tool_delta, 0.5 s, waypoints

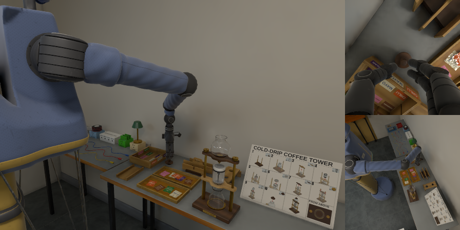R -12 663 1474, 0 100 1, 13 1 -99, 25, tips 0 -24 176, 15 23 178, -15 23 178. Base. Camera 735, 1 25 97, 100 -2 0

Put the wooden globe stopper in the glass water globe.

R503500534499500501501t500500500i500500499m500500500 B500500500
